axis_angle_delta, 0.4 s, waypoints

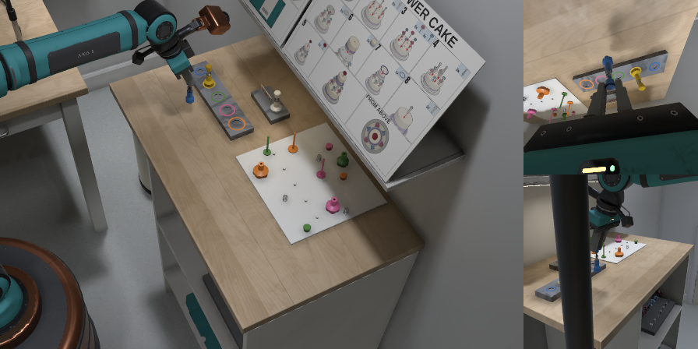R 734 94 138, 34 -3 -94, 7 100 0, 17. Camera 226 -1099 1415, 33 52 -79, 87 -48 4

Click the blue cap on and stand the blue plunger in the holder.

position: 6.1 9.6 -1.9; rotation: 0.99 0.12 -0.10 0.4; gripper: 0.0
